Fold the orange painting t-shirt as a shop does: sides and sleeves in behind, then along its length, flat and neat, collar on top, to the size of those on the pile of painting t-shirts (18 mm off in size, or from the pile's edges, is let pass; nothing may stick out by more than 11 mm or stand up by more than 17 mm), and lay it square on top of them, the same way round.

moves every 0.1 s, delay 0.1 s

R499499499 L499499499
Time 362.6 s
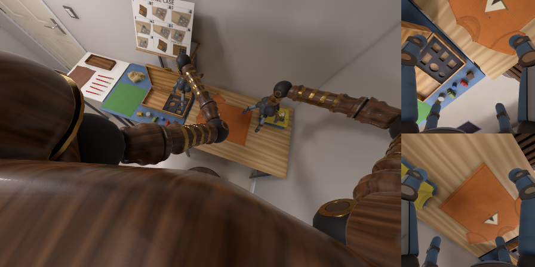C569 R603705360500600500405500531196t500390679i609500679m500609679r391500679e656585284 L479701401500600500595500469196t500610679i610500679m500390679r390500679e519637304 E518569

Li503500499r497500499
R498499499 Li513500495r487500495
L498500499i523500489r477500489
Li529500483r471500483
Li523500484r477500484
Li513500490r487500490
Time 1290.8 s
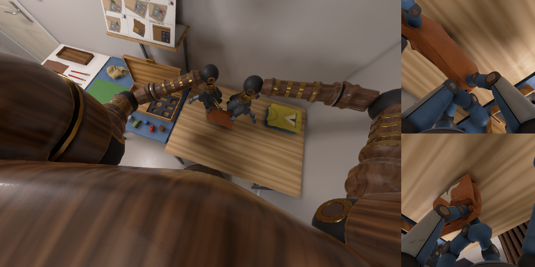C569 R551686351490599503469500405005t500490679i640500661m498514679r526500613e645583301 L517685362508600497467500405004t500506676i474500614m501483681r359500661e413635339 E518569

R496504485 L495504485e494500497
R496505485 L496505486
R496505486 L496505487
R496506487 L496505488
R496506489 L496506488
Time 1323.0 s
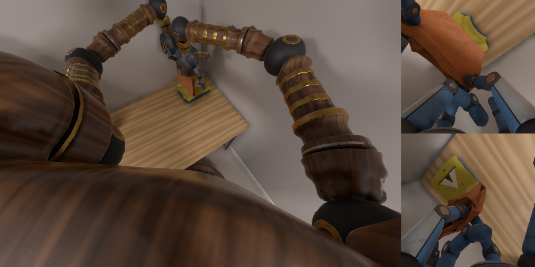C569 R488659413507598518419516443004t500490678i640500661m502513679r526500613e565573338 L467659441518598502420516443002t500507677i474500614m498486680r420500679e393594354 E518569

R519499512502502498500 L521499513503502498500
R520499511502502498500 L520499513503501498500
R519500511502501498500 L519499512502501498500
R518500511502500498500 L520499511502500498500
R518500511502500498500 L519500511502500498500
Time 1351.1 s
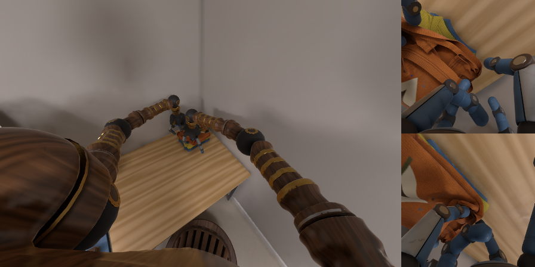C551 R484711408494599509420500440026t500491677i640500661m500536679r526500613e551606325 L459711434505600493420500440044t500555679i474500614m500491677r420500679e407616348 E518550

Rm500506500 Lm500496501
Rm500507500
Rm500508501
Rm500508500
Rm500508500
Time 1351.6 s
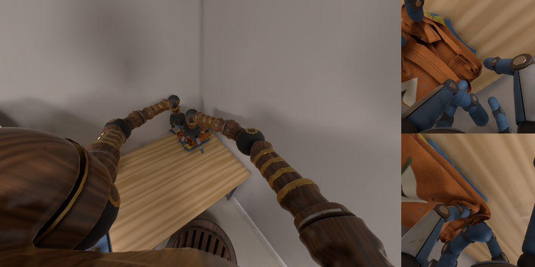C551 R484711408494599509420500440035t500491677i640500661m500545679r526500613e551606325 L459711434505600493420500440049t500555679i474500614m500486679r420500679e407616348 E518550

Rm500507500
hold
hold
hold
hold
R499499497 L500499498
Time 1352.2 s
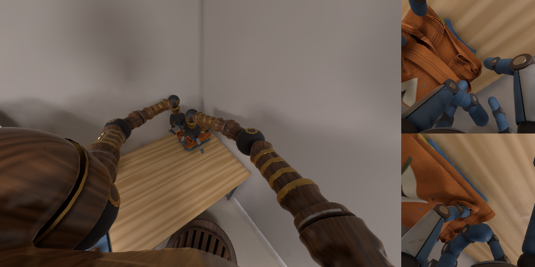C551 R484711408494599509420500440044t500491677i640500661m500554679r526500613e551606325 L459711434505600493420500440049t500555679i474500614m500486679r420500679e407616348 E518550

R498499496 L499499497
R497499495 L498500496
R497499495 L497500496
R496500494 L497499496
R495500494 L497499496
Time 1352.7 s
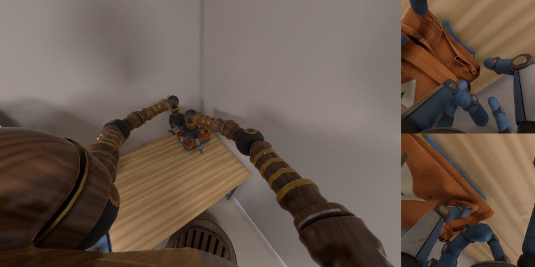C551 R483711407494599509420500440044t500491677i640500661m500554679r526500613e551606325 L458712433505600493420500440050t500555679i474500614m500485679r420500679e406616348 E518550

R495499494 L497500496
R495499494 L496500496
R496500494 L496500496
R496500494 L497500496
R496500495 L498499496
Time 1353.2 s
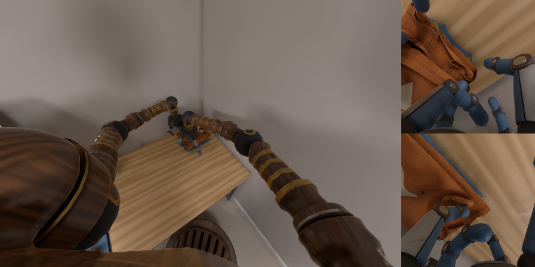C551 R480712405494599509420500440044t500491677i640500661m500554679r526500613e550607325 L455713432505600493420500440050t500555679i474500614m500485679r420500679e404617346 E518550

R496499495 L498499496
R498499495 L498499497
R499499496 L498499497
hold
R500499498 L500499498
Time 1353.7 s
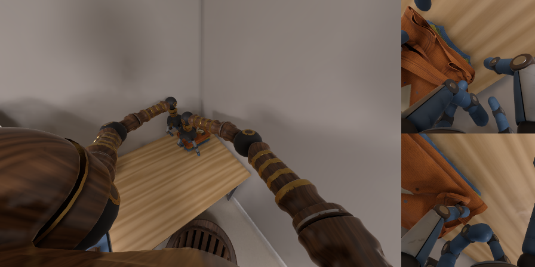C551 R478712404494599509420500440044t500491677i640500661m500554679r526500613e549607324 L454713431505600493420500440050t500555679i474500614m500485679r420500679e403618345 E518550

hold
hold
R501495498e495496501 L501495499499500500500
R501492498e497494501 L501492499
R501490498501500501500 L501490499500500499500
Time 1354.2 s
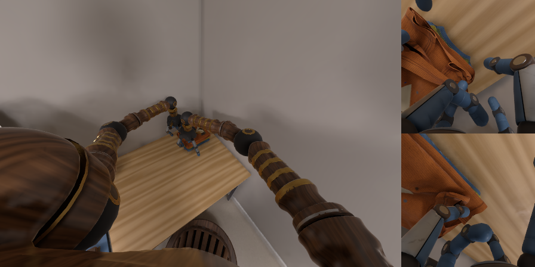C551 R477711404494599509420500440044t500491677i640500661m500554679r526500613e549606325 L454712431505600492420500440050t500555679i474500614m500485679r420500679e403617345 E518550

R502490498 L501489499499500499500
R501490498 L501489499
R501490498501501501500 L501490499499501499500
R502491498 L502492500499501499500
R503492500501501501500 L504492501e508493508
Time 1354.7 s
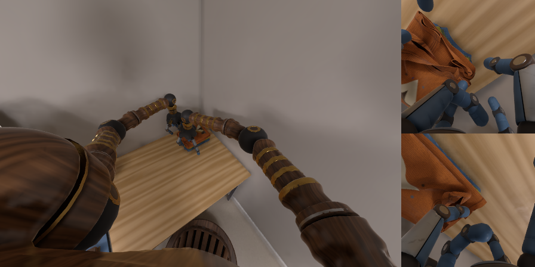C551 R478707404492599510419500441044t500491677i640500661m500554679r526500613e554604326 L454707431507599491420500441050t500555679i474500614m500485679r420500679e402616346 E518550

R504493501 L508493501499500499500
R507493502501500501500 L510493503498501499500
R509494503501500501500 L513493504498501499500
R511494505501501501500 L514493505
R511495506502501501500 L515495504499500499500
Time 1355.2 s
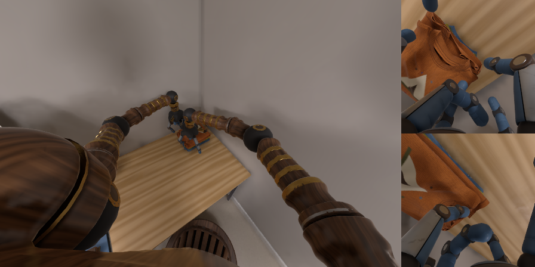C551 R481704406491599512419500441044t500491677i640500661m500554679r526500613e558603327 L459704433508599488419500441050t500555679i474500614m500485679r420500679e406613349 E518550

R511496506 L514497504499501499500
R510497505501500501500 L514498504499501499500
R510498505501501501500 L512499504499500499500
R510500504501501501500 L511500503499500499500
R509501504 L510501503499501499500
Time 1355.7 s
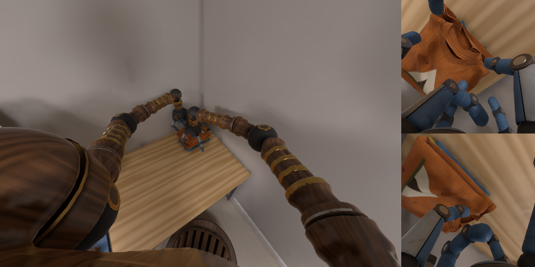C551 R486703410490598514418500442044t500491677i640500661m500554679r526500613e562603327 L466704436510598485419500442050t500555679i474500614m500485679r420500679e414612353 E518550

R507502504501500501500 L510502503
R506503503502501501500 L509502502499500499500
R507503502 L508502502
R506503502 L508503502
R506503502 L507503501500501500500
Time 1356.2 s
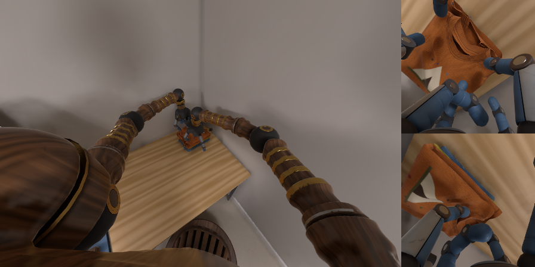C551 R489705413489598516418500443044t500491677i640500661m500554679r526500613e564604326 L471705439512598483418500443050t500555679i474500614m500485679r420500679e422611356 E518550

R504503501501500501500 L506502500
R502501499e497500500 L503500499500500500500
L501499498
hold
hold
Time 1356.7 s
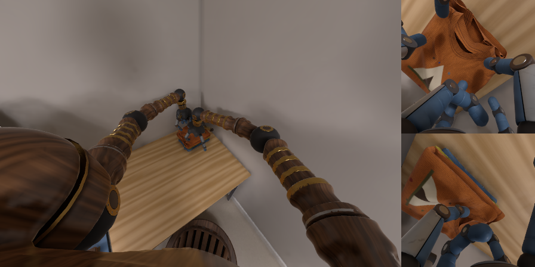C551 R490706414488598517418500443044t500491677i640500661m500554679r526500613e565604326 L473707439512598483418500443050t500555679i474500614m500485679r420500679e425611357 E518550

Lt500515500m500495501
Lt500521501m500495500
Lt500521501m500495500
Lt500517499m500495500
Lm500495500
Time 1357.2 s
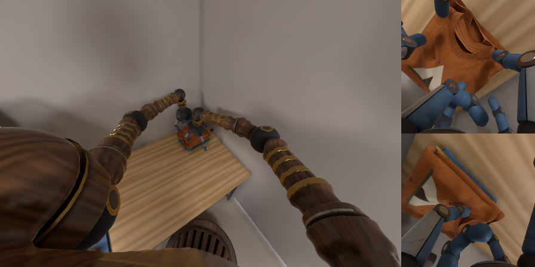C551 R490706414488598517418499443044t500491677i640500661m500554679r526500613e565604326 L473707439512598483418500443076t500576680i474500614m500481679r420500679e425611357 E518550

R501499498 Lt500506499m500495500
Lm500495500
Lm500496500
hold
hold
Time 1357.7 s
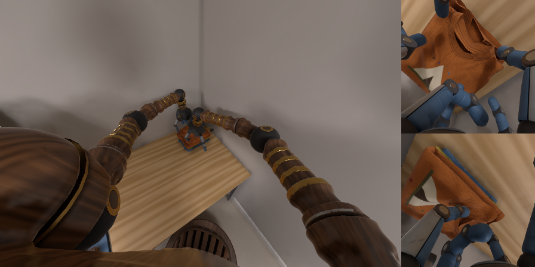C551 R491706414488598517418499443044t500491677i640500661m500554679r526500613e565604326 L473707439512598483418500443091t500585679i474500614m500474679r420500679e426611357 E518550

hold
Rt500490502m500513501
hold
Rt500490502m500513501
Rt500490501m500513500
Rt500490501m500513500
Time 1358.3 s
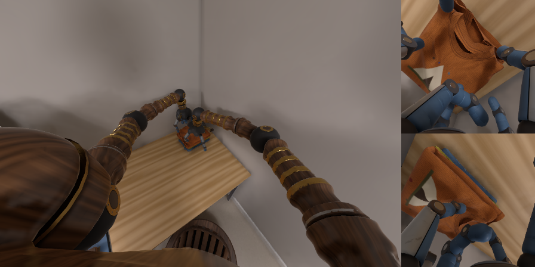C551 R491706414488598517418499443068t500480679i640500661m500568680r526500613e565604326 L473707439512598483418500443092t500585679i474500614m500473679r420500679e426611357 E518550

Rt500495500m500512500
Rt500500498m500511499
Rt500502498m500507499
Rt500499500
hold
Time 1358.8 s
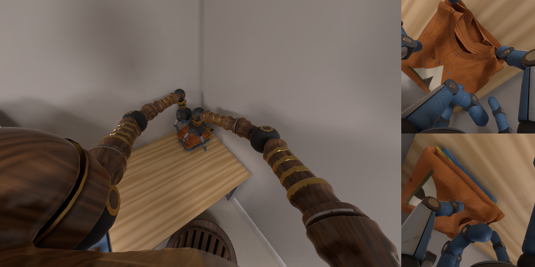C551 R490706414488598517418499443091t500474678i640500661m500584679r526500613e565604326 L473707439512598483418500443092t500585679i474500614m500473679r420500679e426611357 E518550

hold
Lt500478500m500505500
Lt500490504
Lt500494504m500505500
Lt500494504m500505500
Lt500493504m500505500
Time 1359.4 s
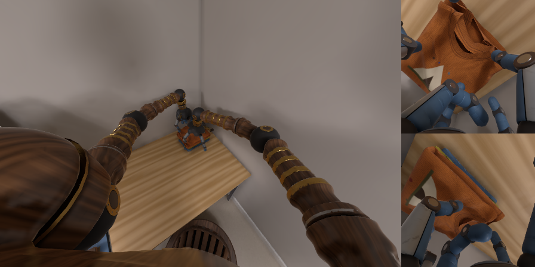C551 R490706414488598517418499443093t500473679i640500661m500585679r526500613e565604326 L473707439512598483418500443076t500573683i474500614m500478679r420500679e426611357 E518550

Lt500493503m500505500
Lt500493503m500505500
Lt500489502m500505500
Lt500487501m500505500
Lt500485499
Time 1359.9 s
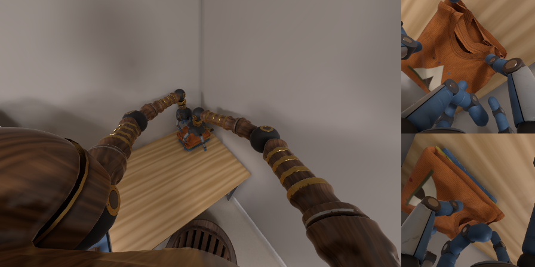C551 R491706414488598517418499443093t500473679i640500661m500585679r526500613e565604326 L473707439512598483418500443054t500558688i474500614m500485680r420500679e426611357 E518550

Lt500484498
Lt500484498
Rt500508501m500487501 Lt500486498
Lt500486498
Rt500508501m500495503 Lt500486497
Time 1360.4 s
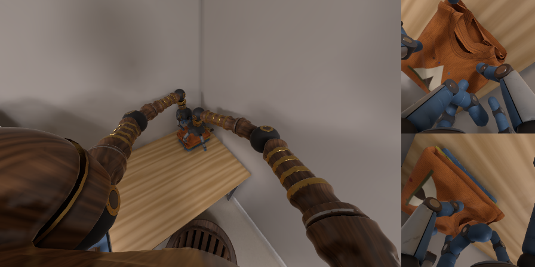C551 R490706414488598517418499443083t500477680i640500661m500579680r526500613e565604326 L473707439512598483418500443027t500534685i474500614m500488679r420500679e426611357 E518550

Rt500508499m500495502 Lt500485496
Rt500507499m500495502 Lt500485495
Rt500505499m500495502
Rm500495502 Lt500495498
Rm500495502
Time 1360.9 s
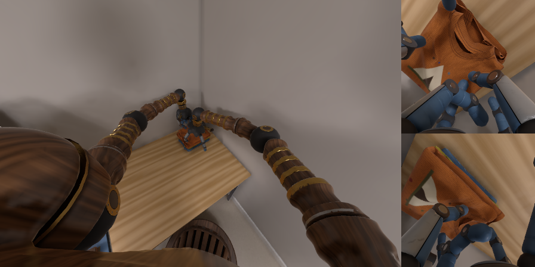C551 R491706414488598517418499443064t500487679i640500661m500571683r526500613e565604326 L473707439512598483418500443006t500513679i474500614m500488679r420500679e426611357 E518550

Rm500495502
Rt500501500m500495502
Rt500503498m500495502
Rm500495502
Rm500495502
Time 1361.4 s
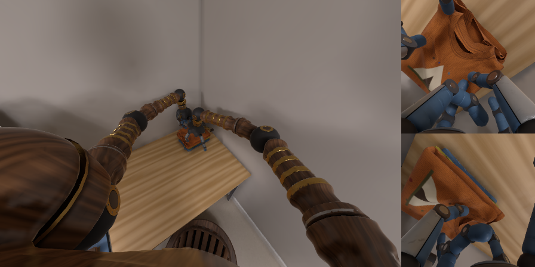C551 R490706414488598517418499443055t500489678i640500661m500564686r526500613e565604326 L473707439512598483418500443005t500512679i474500614m500488679r420500679e426611357 E518550

R501498499t500501499m500494501 L501498498
R504498500501500499500m500492500 L503497500501500499500
R506497501501500497500m500491500 L506496502502500498500
R508497502501500497500m500491500 L508496503503500498500
R509497503502500496500m500491500 L509496504503500497500
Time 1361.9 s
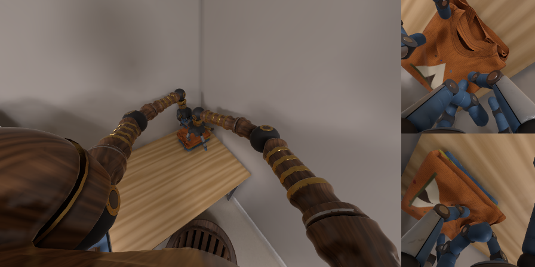C551 R492706415490598518418502443043t500491676i640500661m500553687r526500613e565603327 L475706441513598484418502443005t500512679i474500614m500488679r420500679e425611357 E518550

R512497504502500496500m500491499 L510496504504500497500
R512497505502500496500m500490499 L511497504504500497500
R513498505502501495500m500490499 L512497505504499497500e507498502
R513498505503501494500m500491499 L512497506505499496500
R513498505503500494500m500490498 L512497507505500496500
